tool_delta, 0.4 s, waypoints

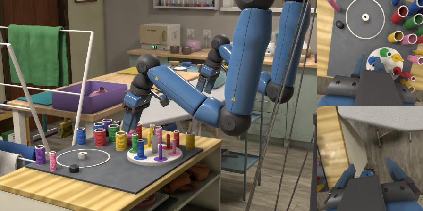R 178 460 2036, -30 94 18, 51 0 86, 94. L -102 468 1582, -30 94 17, 50 0 87, 31. Base. Camera 604, 0 24 97, 100 1 0

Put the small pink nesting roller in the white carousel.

R501499500500500500500 L602397538500500500500 B500500500
